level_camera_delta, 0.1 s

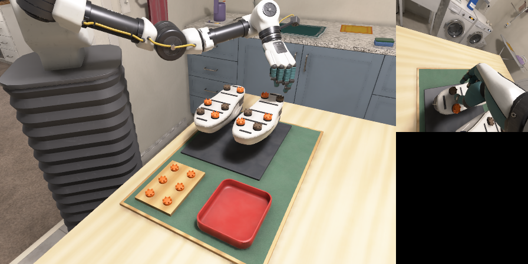R 249 395 832, 0 100 0, 36 0 -93, 18, tips 15 24 124, 15 69 125, 6 43 74, -10 40 66, -22 39 60. Base. Camera 1445, -2 56 83, 100 4 0

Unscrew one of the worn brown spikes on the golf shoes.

R503509502500507501501t500500500i500500500m500500500r500500500l500500500 B500500500
